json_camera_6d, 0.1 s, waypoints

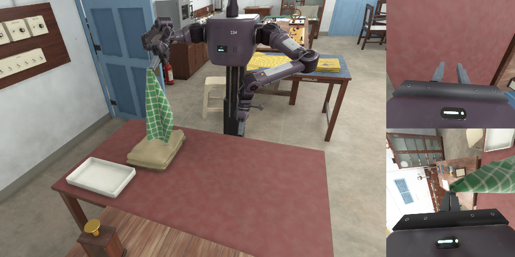R -192 -290 1088, -31 86 -41, 24 49 84, 2. L 261 17 1250, -6 96 29, -38 25 -89, 30. Base. Camera 932, -7 -83 -55
{"right": {"position": [-0.192, -0.290, 1.088], "rotation": [-0.920, -0.166, 0.354, 0.236, 0.485, 0.842], "gripper": 0.002}, "left": {"position": [0.261, 0.017, 1.250], "rotation": [0.921, 0.163, -0.353, -0.384, 0.247, -0.890], "gripper": 0.030}, "base": [0.000, 0.000, 0.000]}

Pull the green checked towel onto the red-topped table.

{"right": {"position": [-0.194, -0.290, 1.089], "rotation": [-0.920, -0.163, 0.355, 0.240, 0.482, 0.843], "gripper": 0.000}, "left": {"position": [0.259, 0.016, 1.250], "rotation": [0.921, 0.159, -0.355, -0.386, 0.246, -0.889], "gripper": 0.030}, "base": [0.001, 0.017, 0.000]}
